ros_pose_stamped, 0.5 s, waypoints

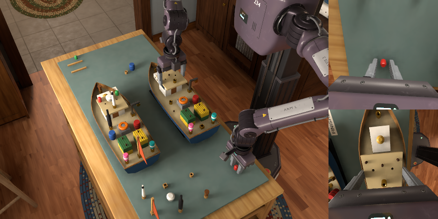R 447 -38 161, 0 0 -100, -99 -13 0, 99. L 351 389 24, 0 0 -100, 13 -99 0, 31. Base. Camera 853 929 1135, -24 -62 -75, -93 37 -1
right_pose: {position: {x: 0.4471, y: -0.0380, z: 0.1606}, orientation: {x: 0.751, y: -0.660, z: 0.000, w: 0.001}}
right_gripper: {position: 0.0992}
left_pose: {position: {x: 0.3508, y: 0.3887, z: 0.0236}, orientation: {x: -0.998, y: -0.065, z: 0.001, w: 0.000}}
left_gripper: {position: 0.0315}
base: {forward: 0.0000, left: 0.0000, turn_left: 0.000}

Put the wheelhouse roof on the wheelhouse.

right_pose: {position: {x: 0.4477, y: -0.0389, z: 0.1543}, orientation: {x: 0.751, y: -0.660, z: 0.000, w: 0.001}}
right_gripper: {position: 0.1092}
left_pose: {position: {x: 0.3512, y: 0.3883, z: 0.0231}, orientation: {x: -0.998, y: -0.065, z: 0.004, w: 0.000}}
left_gripper: {position: 0.0085}
base: {forward: 0.0001, left: 0.0001, turn_left: 0.000}
